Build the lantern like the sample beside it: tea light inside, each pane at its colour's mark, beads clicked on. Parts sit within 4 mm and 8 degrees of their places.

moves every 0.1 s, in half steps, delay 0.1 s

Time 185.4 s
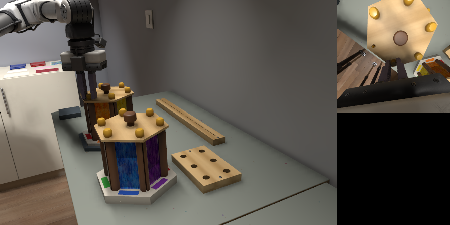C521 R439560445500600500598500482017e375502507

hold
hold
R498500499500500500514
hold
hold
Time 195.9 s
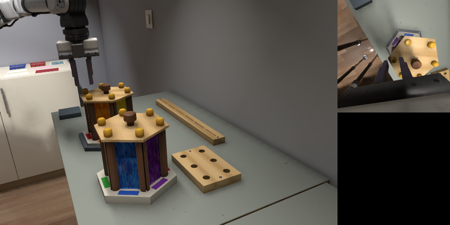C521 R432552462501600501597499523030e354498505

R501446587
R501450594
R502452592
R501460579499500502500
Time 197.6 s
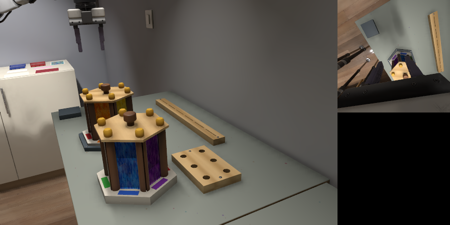C521 R433533492500600500597500523060e347496504

done
